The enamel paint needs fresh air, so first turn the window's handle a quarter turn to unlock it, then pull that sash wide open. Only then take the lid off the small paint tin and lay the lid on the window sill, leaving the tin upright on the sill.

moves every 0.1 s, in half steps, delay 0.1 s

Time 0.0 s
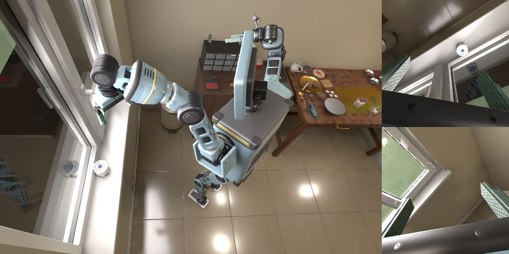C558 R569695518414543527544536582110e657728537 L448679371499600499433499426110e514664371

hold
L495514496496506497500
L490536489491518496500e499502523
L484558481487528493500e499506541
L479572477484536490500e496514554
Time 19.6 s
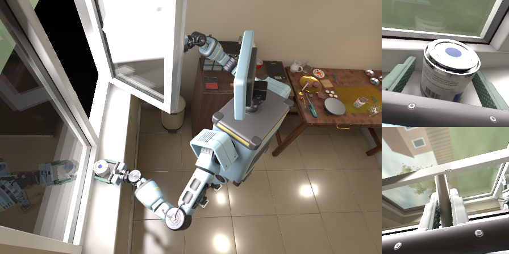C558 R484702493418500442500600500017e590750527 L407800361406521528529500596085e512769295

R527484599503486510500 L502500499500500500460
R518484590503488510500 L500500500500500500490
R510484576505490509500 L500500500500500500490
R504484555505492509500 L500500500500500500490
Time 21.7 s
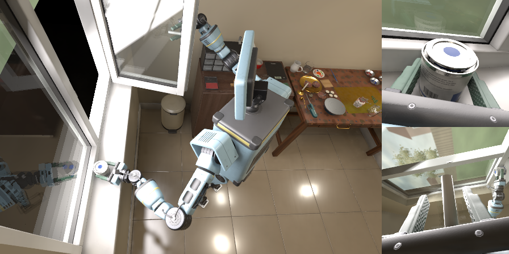C558 R490700520428498431497600501055e587742526 L407800362406521528529500596070e512769295

R526498525
R550500544502500499500
R571504558506498499500
R587512554513500500500
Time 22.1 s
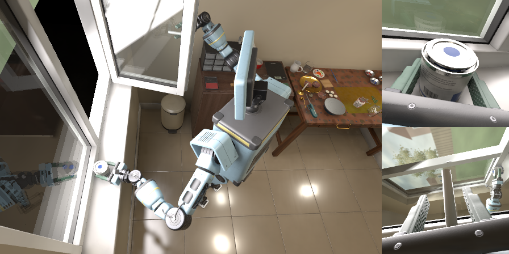C558 R498701527428499431497600502055e591743528 L407800362406521528529500596070e512769295

R595524536520500499500
R597540508523502497500
R588552474528502497500
R576562447532502497500 L507494501
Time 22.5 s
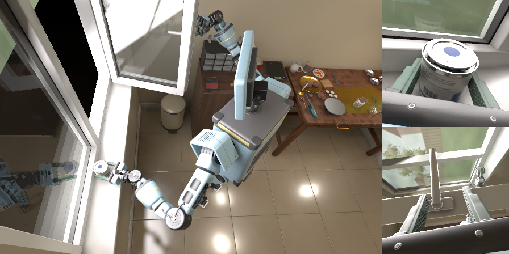C558 R518707533427510432498599517055e606747535 L407800362406521528529500596070e512769295

R560564428533502499500e579552509 L518478504500502500500
R545566418531502499500 L532468522501506502500
R534566410530500498500 L548476549500510500500
R524564408530498498500 L560486572500516500500
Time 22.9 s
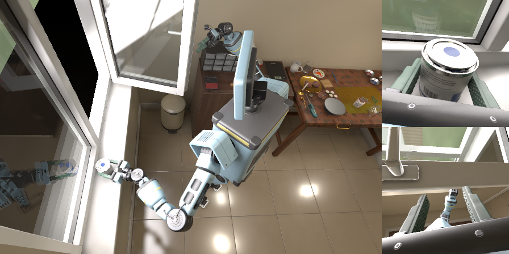C558 R530721517426526438500592540055e624759538 L412796365407521531532500595070e514767293

R514564409529498499500 L564494584500520500500
R506566407529498499500 L567498589501520502500
R500562405529496499500 L570498590501520502500
R494562406528496497500 L573502588500522500500
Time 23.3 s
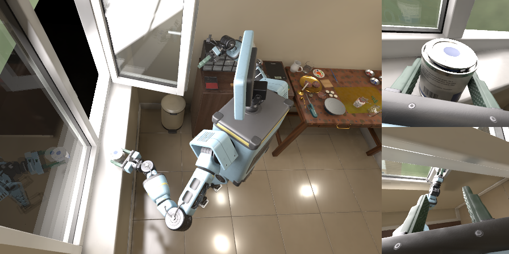C558 R533737495427542446500579561055e632763537 L428795386413521545546500589070e511767295

R488560407526494498500 L576506585500522500500
R481560408526494498506 L578514581500520500500
R475560409528494497500 L581520577500520500500
R470558412529492496507 L583526572500520500500
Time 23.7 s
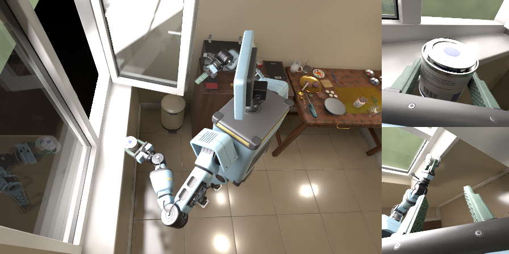C558 R530748477430552451498567574061e625763537 L443797402420521556557500582070e508768297

R465558415529492496500 L586532566500520500500
R459558417527492495505 L589538562500520500500
R454556420527492495500 L589542555502520499500
R449558423528492492505 L590548552501520497500
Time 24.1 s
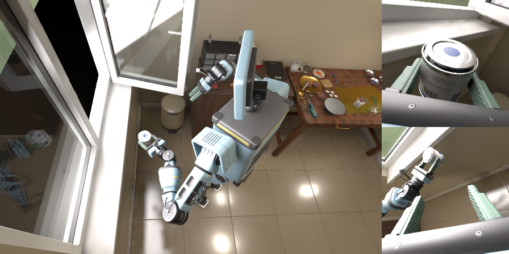C558 R522761458434564459495550586071e606763532 L461804416429521567569500573070e509779303

R444558428528492492500 L590548548500518500500
R442560431529492491506 L587548545500516500500
R439562435528494490500 L578544541500514500500
R435564441528494490503 L562534533500512500500
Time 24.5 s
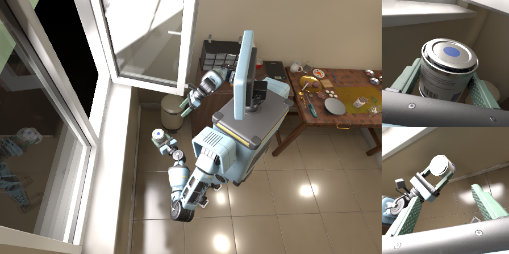C558 R509774442441575471492530595082e584762520 L480814427438521575577500564070e518792308

R435570448528494490500 L546524523500510500500
R435574457527496491500 L527516513500506500500
R438580467525498492500 L512506505
R448574478521498493500
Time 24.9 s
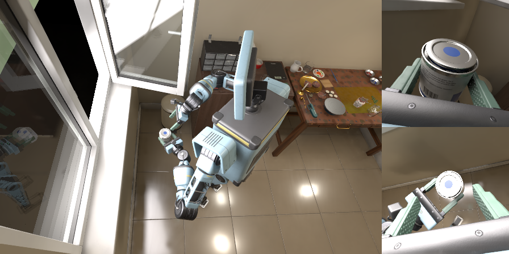C558 R494792430448585488490508599085e565760500 L488819431442521579580500559070e523799311

R460560489515498494500 L500498500
R477540499508500498500
R492518502
R500504500500500500500
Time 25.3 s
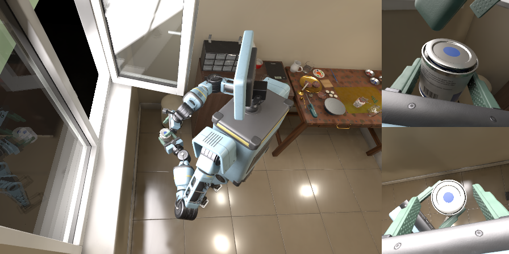C558 R488801429450587495489500599085e562761494 L488819431442521579580500559070e523799311

R500498500
hold
R498506501
R496520500
R494530501500500500497
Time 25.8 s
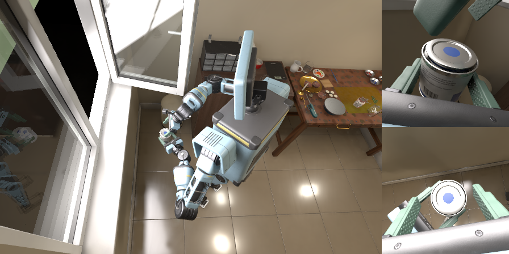C558 R488802429450587494489500599085e562761494 L488819431442521579580500559070e523799311

R495534498
R496532500
R497526499
R500516500
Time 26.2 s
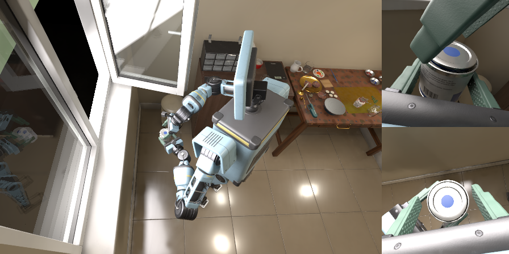C558 R487809429451587494489500599082e563764492 L488819431442521579580500559070e523799311

hold
R501502502500500500497
R500500500500500500460
R500500500500500500460
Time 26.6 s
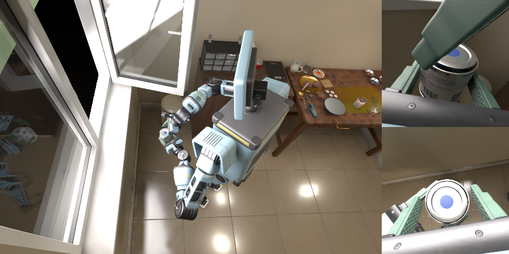C558 R487811429450587495489500599070e563765492 L488819431442521579580500559070e523799311

R500500500500500500490
R500500500500500500490
R500500500500500500490
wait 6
L501498502
hold
hold
hold
R500496500
R500492500
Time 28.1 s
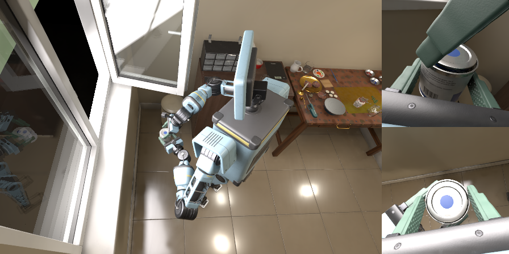C558 R487811429451587495489500599069e563765492 L488819432442521579580500559070e523799311

R500488500
R499486498
R499484498
R499482498
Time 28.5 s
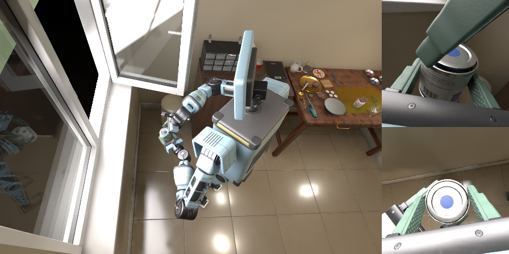C558 R487810429451587495489499599069e563765492 L488818432442520579581500559070e523799311

R503486501
R501490502
R500494500
R500498500
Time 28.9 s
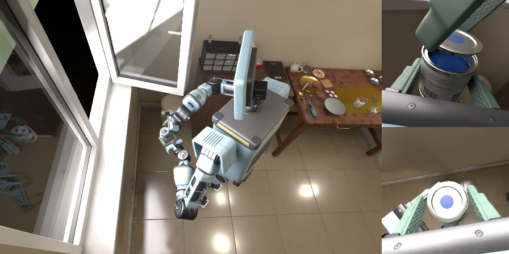C558 R487806429450587495489500599069e562763493 L488819432442521579580500559070e523799311

hold
hold
R493508499
R483514498
R483520498
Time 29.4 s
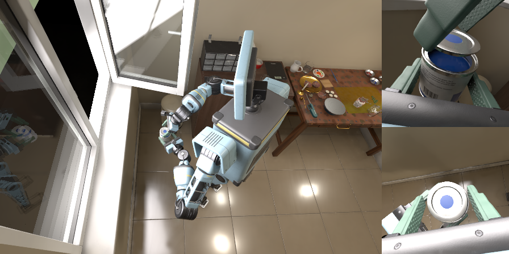C558 R486807429451587494489500599069e562763492 L488819432442521579580500559070e523799311

R486518498
R493514499
R497508499500500500517
hold
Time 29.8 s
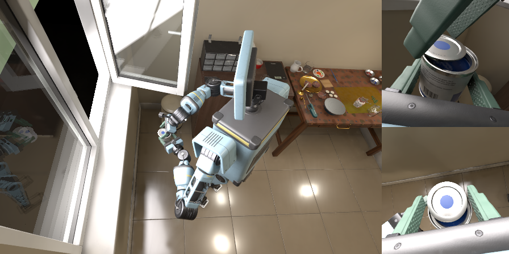C558 R483811428451587494489500599070e561765490 L488819432442521579580500559070e523799311

hold
hold
R503496501
R508478503
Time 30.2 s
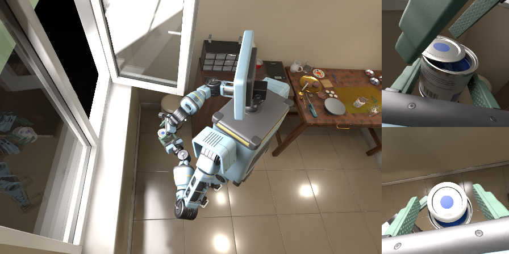C558 R483811428451587494489500599086e561765490 L488819432442521579580500559070e523799311

R515456503
R530442509
R543440518 L499498498
R559444535 L486490491500498500500
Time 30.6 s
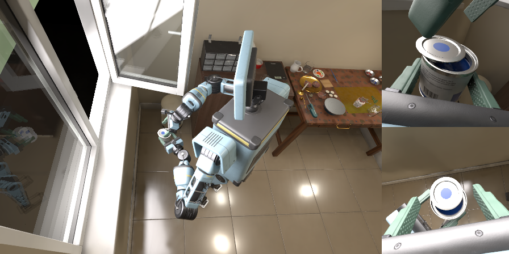C558 R488801430451587494489500599086e562761493 L488819432442521579581500559070e523799311

R572452544500500500500 L467478481500494500500
R575456549 L447468471500490500500
R574460547 L431460464500486500500
R561468538502500499500 L421454457500484500500
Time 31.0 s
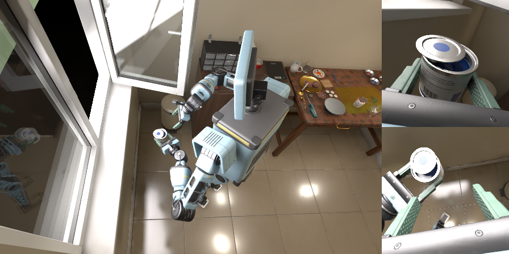C558 R503790439450586494489500599086e569758506 L480814427438521576577500563070e519794309

R543476527 L414450452501482502500
R523486513 L410450448501482502500e467442476
L410452443501482502500e472438476
L411456438500480500500e475434474
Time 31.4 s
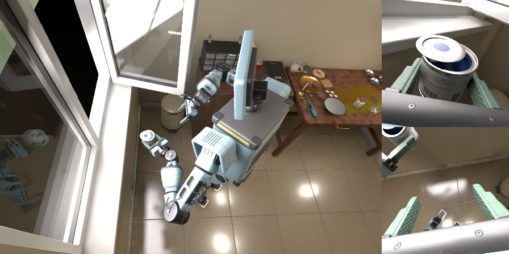C558 R511786444450586495489500599086e575755513 L461804416429521567569500573070e511782303

R500502500 L414462434500480500500
L414468430501478502500
L416476422501478502500
R500500500 L421482417500478500500
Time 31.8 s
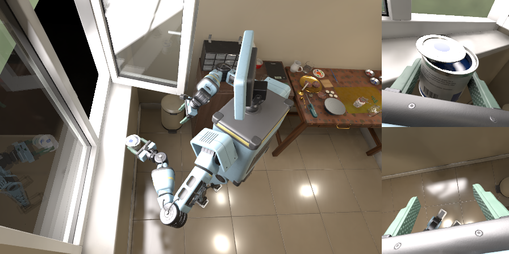C558 R511786444450587495489500599086e575755513 L440796399419521554556500583070e507766297

L423488414500478500500
L425494408501478502500
L429498406501478502500
L432500409500478500500
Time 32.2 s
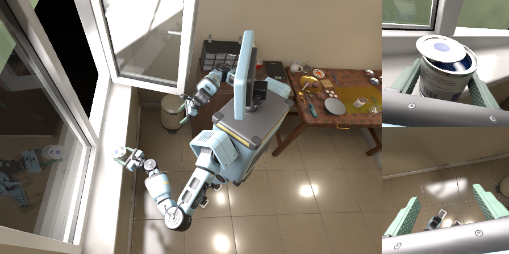C558 R511786444450587495489500599086e575755514 L426794381412521543544499590070e512765294

L435502414500480500500
L445510429499484503500
L456518446499486503500
L472524472
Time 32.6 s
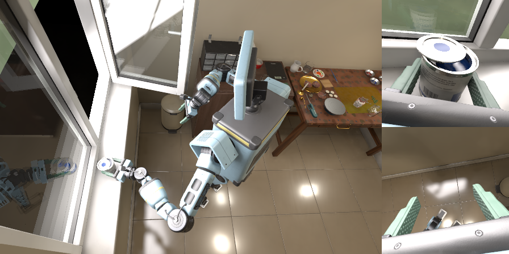C558 R511786444450587495489500599086e575755514 L413796364407521530531500595070e515766292

L483524489
L494516497
hold
hold
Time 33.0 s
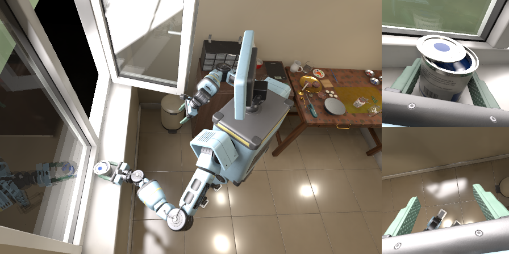C558 R511786444450587495489500599086e575755513 L410800362406520529529500596070e514768294

hold
L502508499499500498524
hold
hold
hold
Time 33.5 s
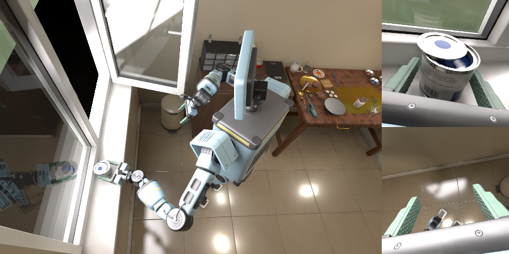C558 R511786444450587495489500599086e575755514 L410801362407521528529500596089e514768294

L504498500500500500505
L521492496
L539486489500498500505
L557478484500496496500
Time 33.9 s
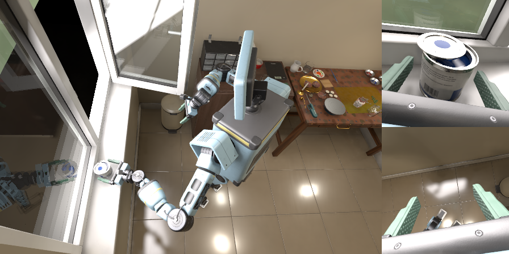C558 R511786444450587495489500599086e575755514 L412800361406521528529500596099e515768293

L559468483503492492500e543484478
L542466494505484484500e519486488
L522470502509478477500e491490500
L509472509507476474500e467490510
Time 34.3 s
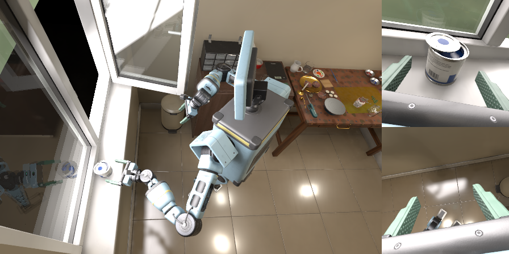C558 R511786444450587495489500599086e575755514 L423794358406527522522496597104e523765288

L505474509507474474500e456486514
L502476508505474475500
L497480506505474475500
L491476505503474476500
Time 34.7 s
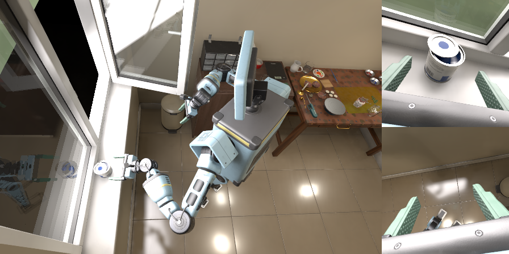C558 R511786444450587495489500599086e575755514 L424788360411546505499488599104e511760292

L488478499503474476494
L486480498503474476500
L485482497503472476496
L480484497504472478500
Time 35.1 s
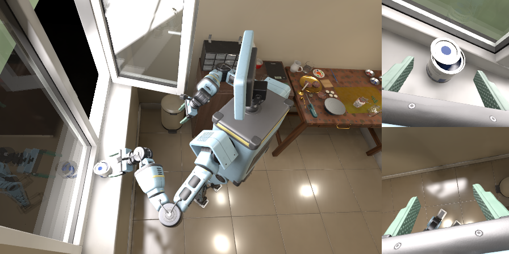C558 R511786444450587495489500599086e575755514 L422784360420560492481487597098e502754297

L478486496504472478496
L476488492501474477500
L473490492501474477495
L471492492504472478500
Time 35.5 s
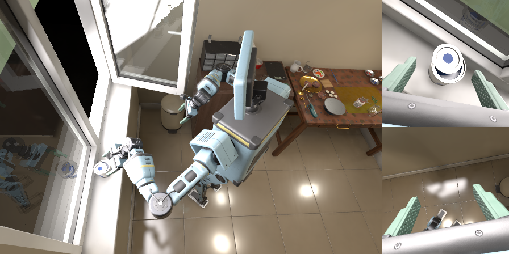C558 R511786444450587495489500599086e575755514 L417781359435573479459489591091e491743304

L471496492504472478500
L472502494504474478500
L475506495505476479500
L483508498504480482500
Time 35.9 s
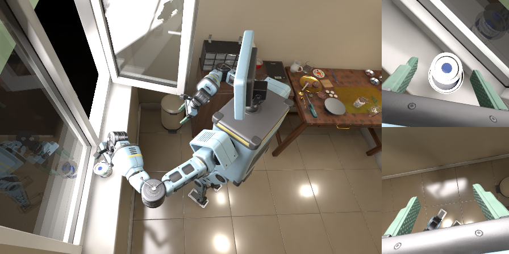C558 R511786444450587495489500599086e575755514 L410780357456585469438496579086e482729316

L492510497502486487500
L497506499502492495500
L500502500
hold
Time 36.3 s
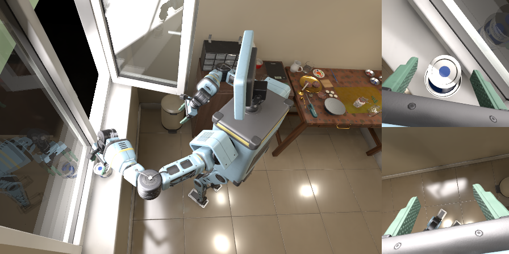C558 R511786444450587495489500599086e575755514 L409782357466588468431500573086e480727319

hold
L497518499500502500497
L495534498
L495538498500500500497
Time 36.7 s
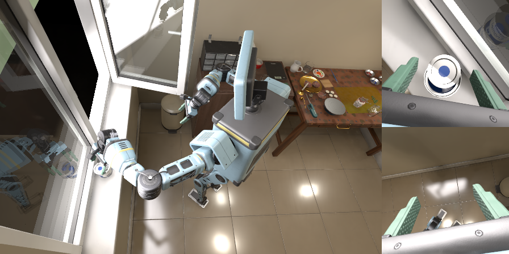C558 R511786444450587495489500599086e575755514 L408783357466588468432500573083e480727319

L496530500
L498518501
hold
hold
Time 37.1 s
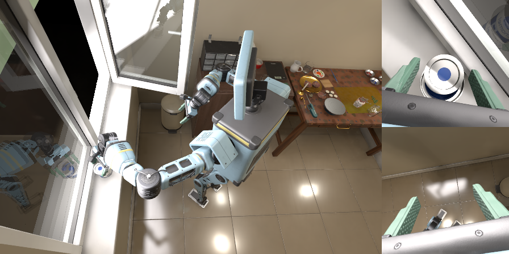C558 R511786444450587495489500599086e575755514 L408790357466588468432500573080e479728321

L500500500500500500460
L500500500500500500460
L500500500500500500490
L500500500500500500490
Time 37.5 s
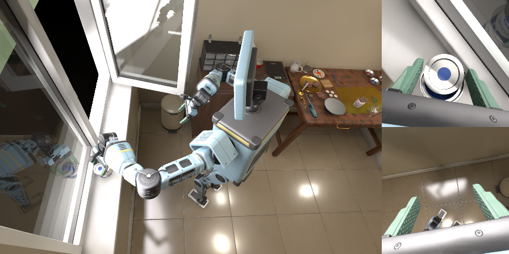C558 R511786444450587495489500599086e575755514 L408790357466588468432500573069e479728321

L500500500500500500490
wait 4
L500480504500502500500
L503464514500506500500
L507470539500516500500e498494505
L512486562500528500500
